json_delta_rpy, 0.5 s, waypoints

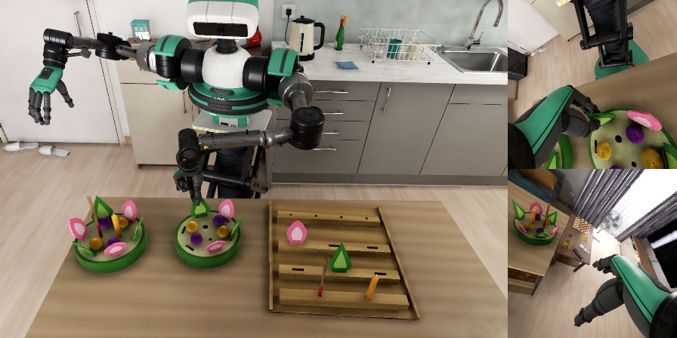R 392 -438 1092, 0 0 -100, 100 0 0, 96, tips 15 -12 123, 21 106 124, 4 106 125, -13 107 122, -28 104 102. L 463 43 916, 29 21 -93, 76 54 36, 3, tips 15 -36 125, 24 -53 126, 7 -53 126, -10 -41 58, -22 -41 52. Base. Camera 1191 392 1630, -78 -19 -60, -26 96 3

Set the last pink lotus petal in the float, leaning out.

{"right": {"position": {"x": 0.2, "y": -0.3, "z": 0.5}, "rotation": {"roll": -0.2, "pitch": -0.1, "yaw": 0.0}}, "left": {"position": {"x": 0.2, "y": -0.1, "z": -4.0}, "rotation": {"roll": -0.1, "pitch": 0.0, "yaw": 0.0}, "grip": 0.16, "thumb": {"thumb_x": 0.0, "thumb_y": 4.0, "thumb_z": 0.0}, "index": {"index_x": -0.9, "index_y": -8.3, "index_z": -0.1}, "middle": {"middle_x": -0.2, "middle_y": -8.3, "middle_z": 0.0}, "ring": {"ring_x": 0.0, "ring_y": 1.0, "ring_z": 4.0}, "little": {"little_x": 0.5, "little_y": 1.6, "little_z": 4.1}}, "base": {"forward": -0.2, "left": 0.3, "turn_left": 0.0}}
